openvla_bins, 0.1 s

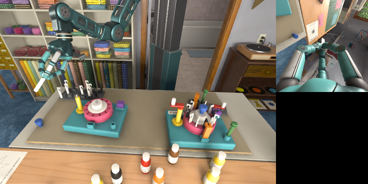R -345 -64 564, -35 90 -27, -42 -41 -81, 1, tips 0 -9 151, 8 5 152, -8 4 152. Base. Camera 559, 0 -80 -59

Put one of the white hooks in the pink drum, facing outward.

128 127 127 126 142 130 0 128 128 128 128 128 128 128 128 128 128 128 128
